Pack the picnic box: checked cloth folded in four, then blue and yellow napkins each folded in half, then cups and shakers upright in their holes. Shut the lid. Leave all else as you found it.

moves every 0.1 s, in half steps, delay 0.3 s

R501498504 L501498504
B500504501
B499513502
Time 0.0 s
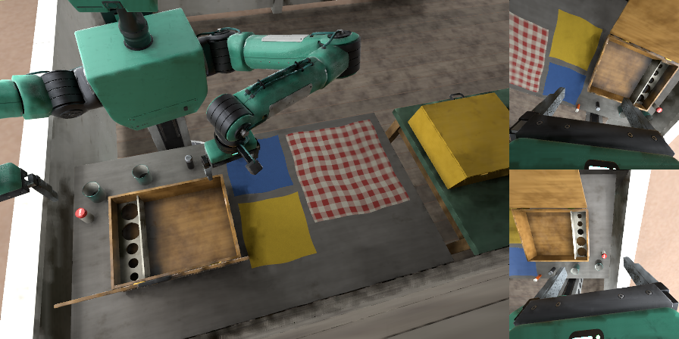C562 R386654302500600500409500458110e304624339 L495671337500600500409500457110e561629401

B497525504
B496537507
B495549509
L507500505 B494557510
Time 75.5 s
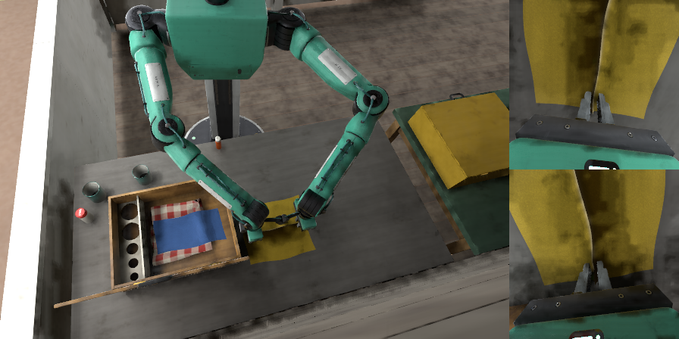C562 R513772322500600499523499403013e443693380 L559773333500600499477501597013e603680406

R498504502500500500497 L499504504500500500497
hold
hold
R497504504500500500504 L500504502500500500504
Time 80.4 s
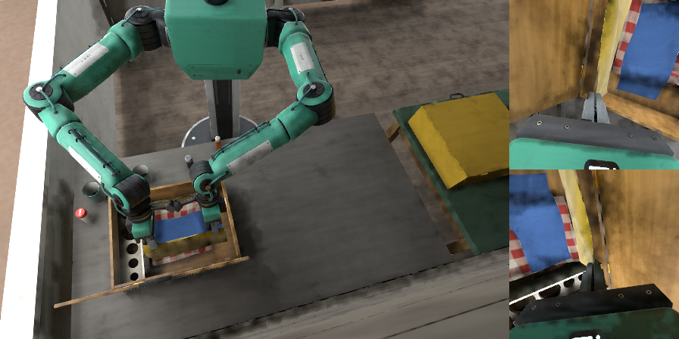C562 R437727298512588455523453415002e363670388 L483728310512588455477547585002e552656385

R486532556508500501500e479506513 L486532554508500503500
R485532558510500502500 L488532557509500504500
R487534559511500504500 L488534557512502502500
R487536559513500504500 L487536559514500503500
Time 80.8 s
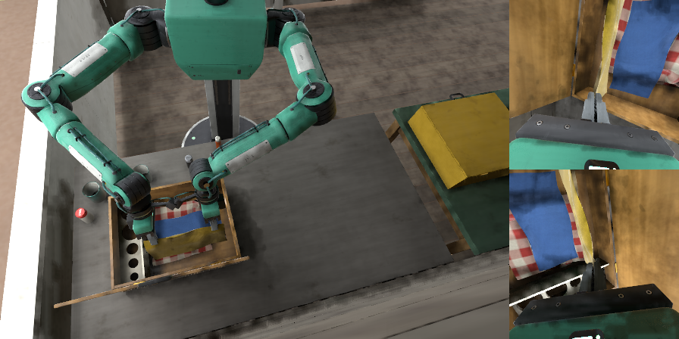C562 R436730302512590457523456413002e361671389 L482731314512590457477544587002e552656385

R487540561517500505500 L487540563517500505500e501526496
R485542562521500506500 L487542563521500506500e499528496
R487548563525500507500 L487546561525500507500e499536496
R485552558527500507500 L487552561527500507500e497546495
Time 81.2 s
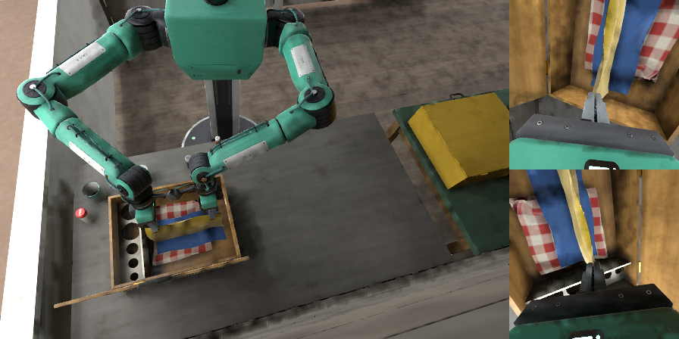C562 R432739316509594466524465410002e356673393 L478740328509594466476535590002e553659385

R488554555527500507500 L488556555527500509500e500546498
R489556551527500509500e514520490 L489556549527500509500
R490548541525500509500 L490546541523500506500
R494532531519500506500 L492534533517500505500
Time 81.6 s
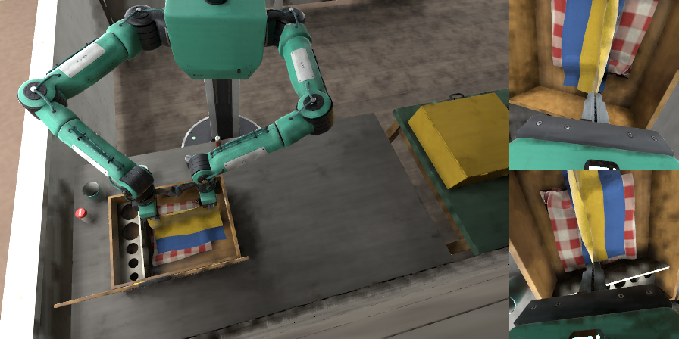C562 R430748327506598481525481405002e354675394 L475749339505598482475519595002e554666384

R496520522 L498522520509500504500
hold
R502498502500500500500
L502496502500500500500
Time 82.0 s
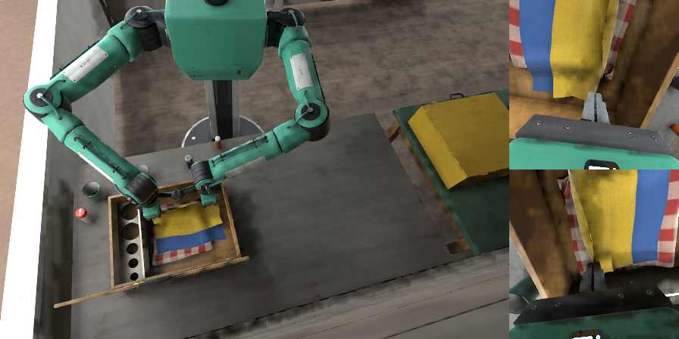C562 R427760336500600500526500403002e357679393 L473761348500600500474500597002e553674384

hold
hold
R502498502500500500524 L500498502500500500524
hold
hold
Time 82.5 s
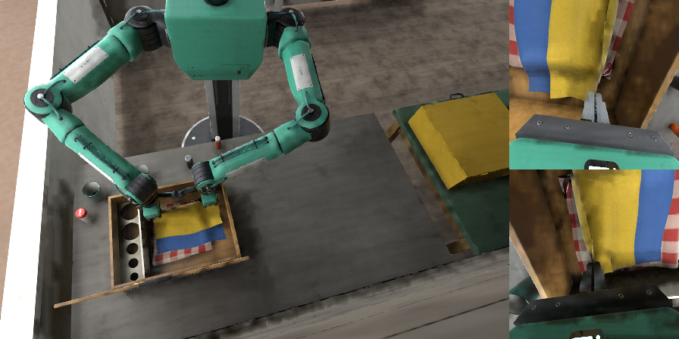C562 R427760336500600500526500403002e356680393 L473761348500600500474500597002e554675384

hold
R502482502 L504484503
R501456504 L502458502
R499428504 L501430504
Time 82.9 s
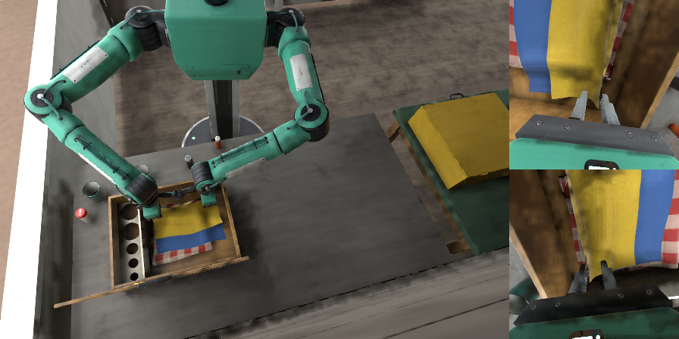C562 R427760336500600500526500403026e356680393 L473761348500600500474500597026e553675384

R501410506 L501410508
R495406507500506502500e491458506 L512404510e517448505
R478420510500516502500e483462513 L536414517500498498500
R463446514500528500489e474476522 L558432525500494500540
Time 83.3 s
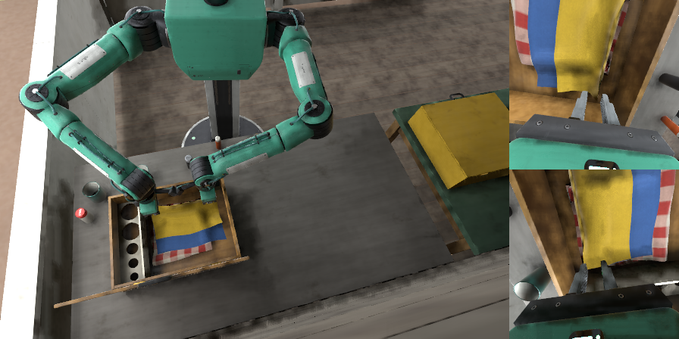C562 R427749337500600500526500403026e355676394 L473750349500600500474500597026e555671384

R450476517500538500500 L579458535500492500540
R441494520500544500500 L593474537500490500540
R440498519500546500500 L597478538500490500520
R440500519502544500500 L595478538502490500500e588484542
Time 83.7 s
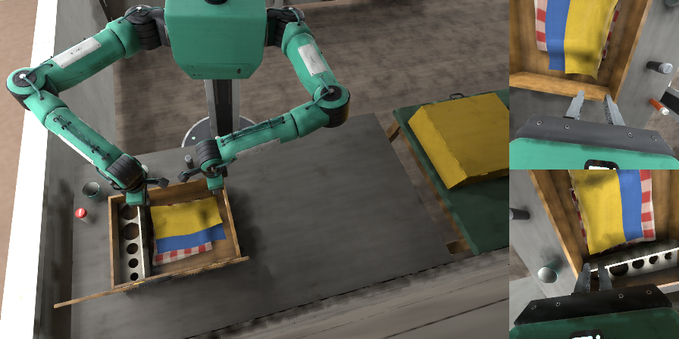C562 R422735339500600500514500401015e350669397 L479735352500600500472500596038e563660386

R440500519502544500500 L597478538502490498500
R440500519500546502500e467498539 L595478538500490498500
R440498519500546502500e471496535 L595478538500492498500
R440498519500546500500e468500541 L597478538502490500500
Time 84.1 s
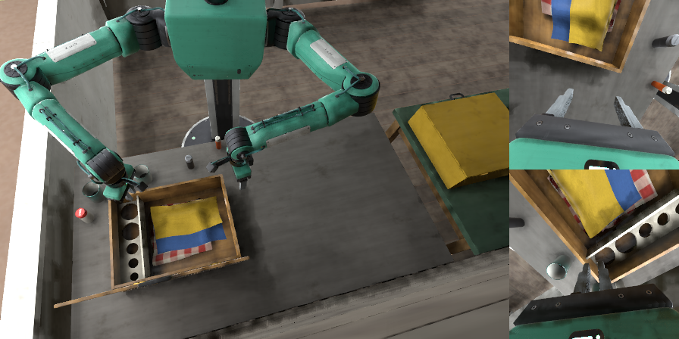C562 R407735343500600500477501403015e341669406 L501729360499600500464500593080e584656395

R440500519500546500500 L597478538502490500500
R440500519500544502500 L595478538500490500500
R438498519500544502500 L597478538500490498500
R440498519500544500500 L595478538500492498500e565500579
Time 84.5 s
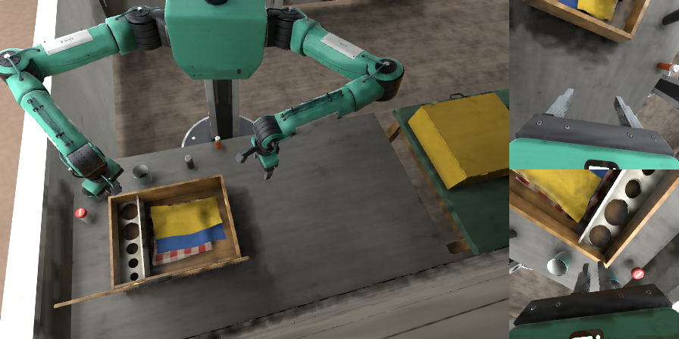C562 R396735346500600500449500414015e333669416 L519725367500600500458500591080e602654407

R440500519500546500500 L593478537500492500500e558500582
R438498519500546500500 L593478537500490500500
R440498518500544500500 L595478538502490498500
R444500516502542500500 L587480534502490498500
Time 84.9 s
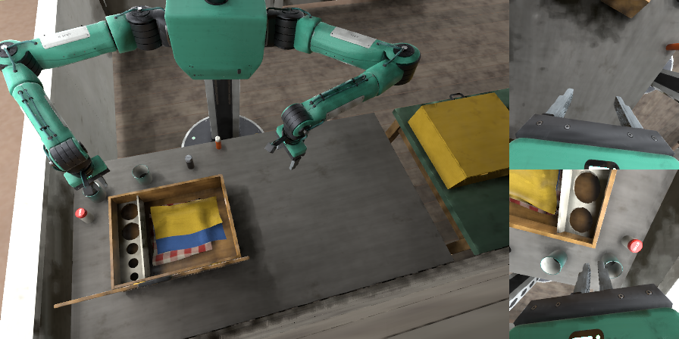C562 R380736351500600500420500439015e327670426 L542720376500600500452500587080e618654424

R452500516502536502500 L574482530500492498500
R468498510500524502500 L551488521
R485498505 L523494510500498500500
R496500501500502500500
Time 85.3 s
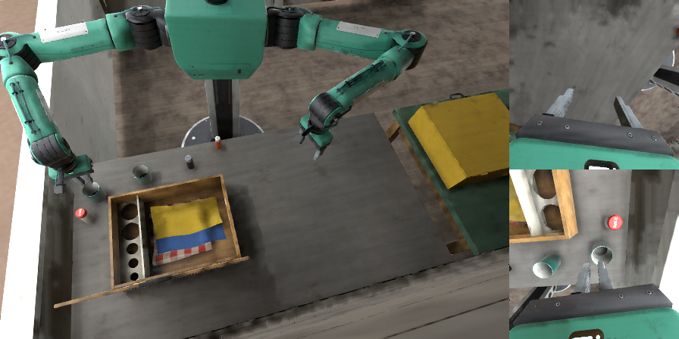C562 R368736354501600501405501468015e323671435 L561716383500600500445500584080e630657443

hold
R502498502
hold
hold
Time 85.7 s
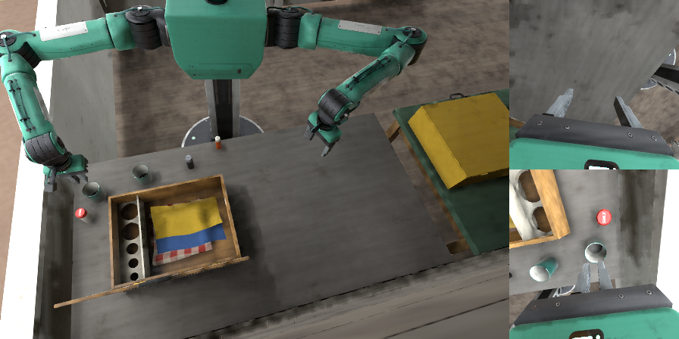C562 R364736355500600500403500475015e321671438 L566715385500600500444500583080e633659450

R501496504
L500498502
hold
R500498502
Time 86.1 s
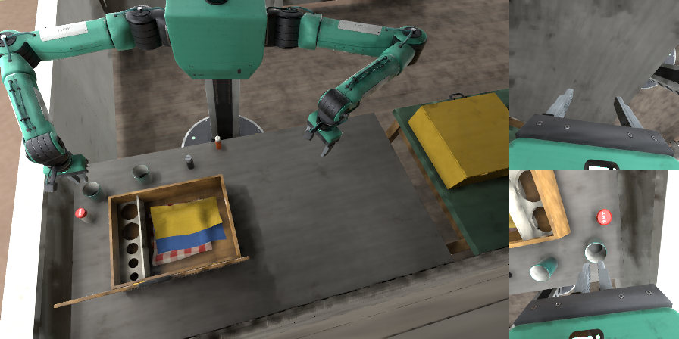C562 R365736355500600500403500475015e321671438 L566715385500600500444500583080e633659450

hold
R500502502
R500520500
R498540500
R496558499e502508488
R496566499e504508487
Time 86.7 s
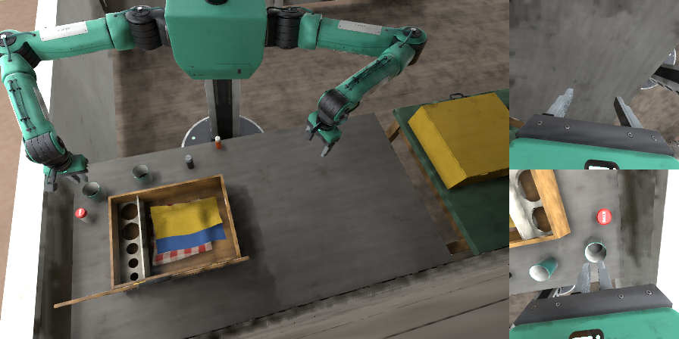C562 R364737355500600500403500475015e321671438 L566715385500600500444500583080e633659450

R498564502e506512487
R500556502e507514485
R500544502e504508491
R500536502
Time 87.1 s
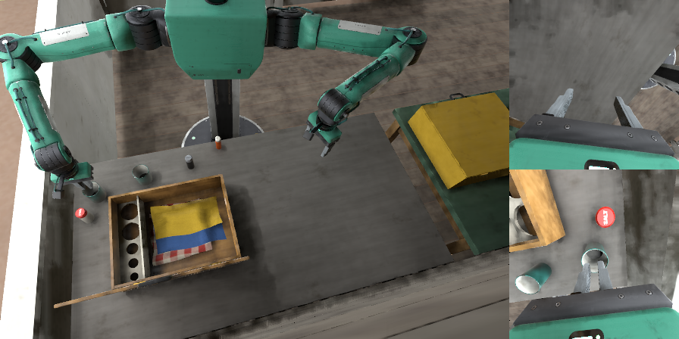C562 R364750355500600501403500475015e322673436 L566715385500600500444500583080e633659450

R502520502
hold
hold
hold
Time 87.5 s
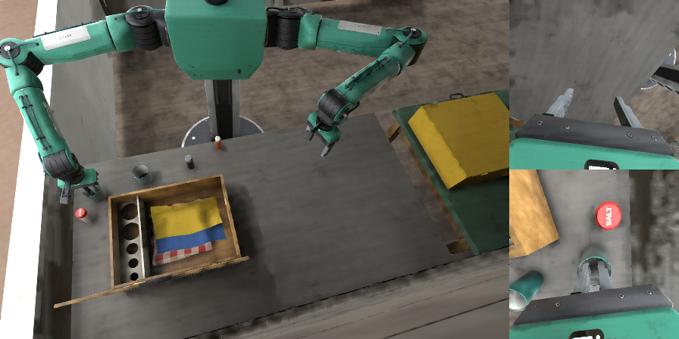C562 R364759354500600501403500475015e323675434 L566715385500600500444500583080e633659450

hold
R500498500
hold
R500498500
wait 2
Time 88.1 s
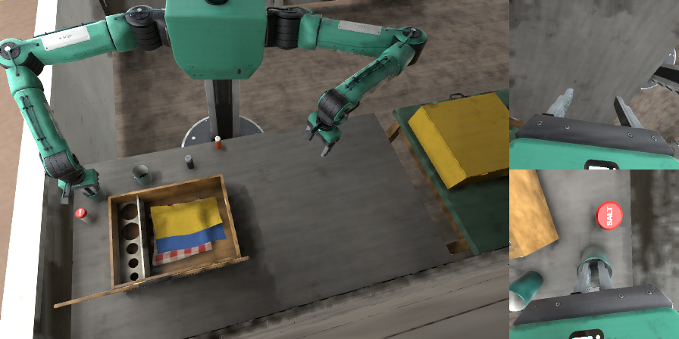C562 R364759354500600500403500475015e323676434 L566715385500600500444500583080e633659450

R500498502498500500516
hold
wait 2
R502494502
R502470502
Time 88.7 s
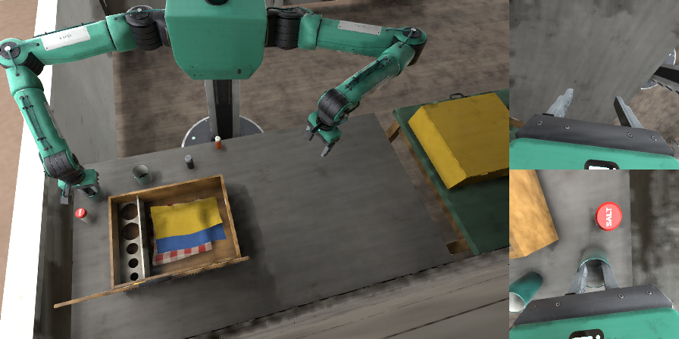C562 R363759354500600500403500475028e323676434 L566715385500600500444500583080e633659450

R500440502
R500414502
R502400498
R516398489e506476489
R531408475e514476468
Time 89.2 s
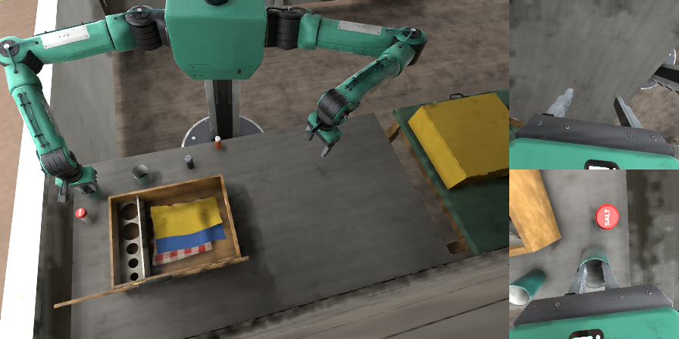C562 R364755354500600500403500475028e322675436 L566715385500600500444500583080e633659450

R553438457e530478438
R572468442
R579488435
R579496435
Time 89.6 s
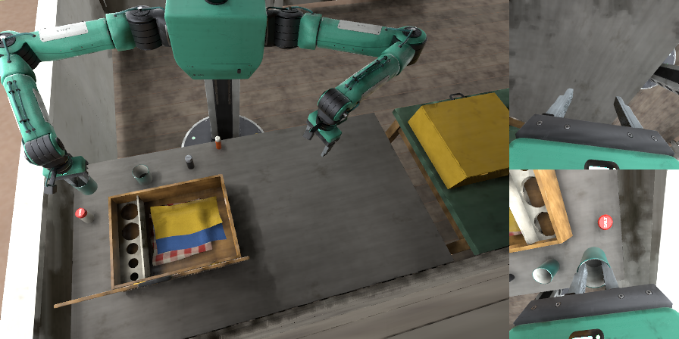C562 R367733352500600499403500475028e323670434 L566715385500600500444500583080e633659450

R581498433 L499498504
R581498433
R581498433e574496418
R579502435e577498423
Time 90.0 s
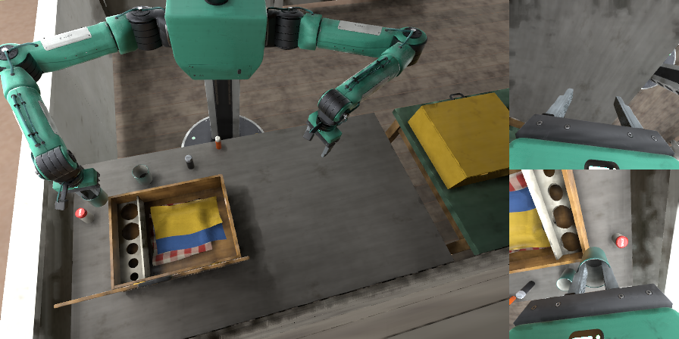C562 R383729338500600500403500475028e332668417 L566715385500600500444500583080e633659450

R564520449e566508439
R545540465e551516456
R521552484 Le497494495
R505556495
